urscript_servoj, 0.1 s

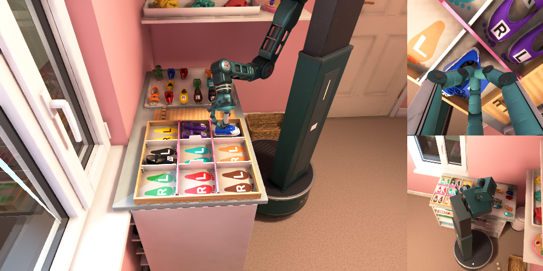R joints -90 21 93 37 -92 117, 16 452 63, 0 9 -100, 94 -35 -3, 0, tips 0 -10 151, 5 3 152, -6 3 151. Torso joints 612. Base. Camera -641 1050 758, 60 -46 -65, -61 -79 -1
servoj([-1.5655, 0.3587, 1.6188, 0.6479, -1.5982, 2.0393])
rq_move(255)
set_thumb([0.000, -0.010, 0.151])
set_index([0.005, 0.003, 0.152])
set_middle([-0.006, 0.003, 0.151])
set_torso([0.612])
set_base([0.000, 0.000, 0.0000])

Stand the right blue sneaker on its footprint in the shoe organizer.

servoj([-1.5649, 0.3475, 1.5888, 0.6484, -1.5637, 2.0123])
rq_move(191)
set_thumb([0.000, 0.018, 0.132])
set_index([-0.028, -0.015, 0.120])
set_middle([0.027, -0.015, 0.120])
set_base([0.000, 0.000, -0.0001])
